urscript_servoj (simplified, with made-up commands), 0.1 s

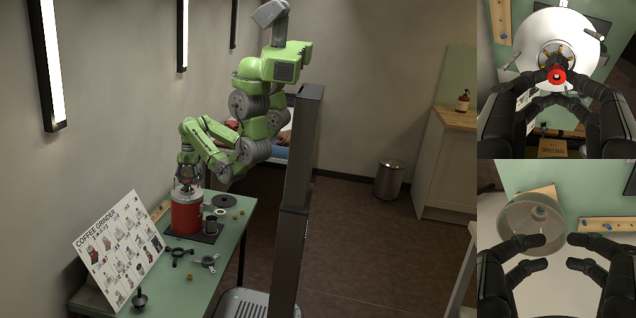R joints 12 -18 33 89 148 110 43, 473 -270 920, 26 0 -97, 0 100 0, 24, tips 18 -20 130, 18 20 131, -18 20 131, -18 -20 131. L joints -34 -15 46 82 99 165 148, 380 23 979, -3 13 -99, -98 -19 0, 18, tips 18 17 146, 18 -17 146, -18 -6 142, -18 6 142. Torso joints 846. Base. Camera -216 1537 1811, 21 -89 -40, -96 -26 7
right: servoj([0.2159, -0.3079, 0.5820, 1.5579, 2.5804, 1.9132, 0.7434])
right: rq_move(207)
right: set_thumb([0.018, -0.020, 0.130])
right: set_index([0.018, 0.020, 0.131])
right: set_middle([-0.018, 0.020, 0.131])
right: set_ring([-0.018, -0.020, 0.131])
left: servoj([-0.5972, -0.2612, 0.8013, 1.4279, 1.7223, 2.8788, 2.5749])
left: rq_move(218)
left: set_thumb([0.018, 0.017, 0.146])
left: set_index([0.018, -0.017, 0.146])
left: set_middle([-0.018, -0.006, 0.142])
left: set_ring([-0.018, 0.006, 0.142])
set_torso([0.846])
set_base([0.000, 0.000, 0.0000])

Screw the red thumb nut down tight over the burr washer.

right: servoj([0.2157, -0.3088, 0.5819, 1.5588, 2.5805, 1.9128, 0.7439])
right: set_thumb([0.018, -0.019, 0.130])
right: set_index([0.018, 0.020, 0.130])
right: set_ring([-0.018, -0.019, 0.131])
left: servoj([-0.5997, -0.2684, 0.8091, 1.4299, 1.7470, 2.8413, 2.4994])
left: rq_move(248)
left: set_thumb([0.018, 0.001, 0.140])
left: set_index([0.018, 0.005, 0.136])
left: set_middle([-0.018, 0.004, 0.137])
left: set_ring([-0.018, -0.004, 0.137])
set_base([0.000, 0.000, 0.0001])
